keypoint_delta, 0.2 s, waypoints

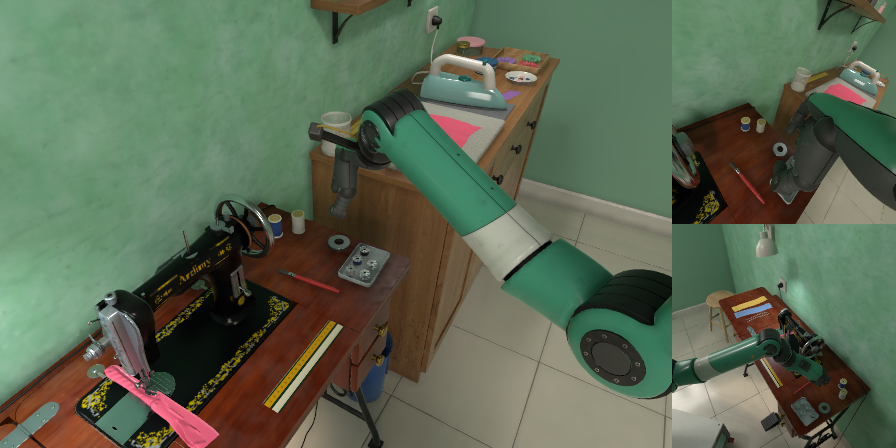R 0 495 711, -27 96 1, 3 0 100, 35, tips 23 20 140, 23 96 142, 8 55 93. Camera 1437, 0 61 79, 100 0 0

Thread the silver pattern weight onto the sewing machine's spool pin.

R524535531489498499493498508t500500500i500500500m500500500
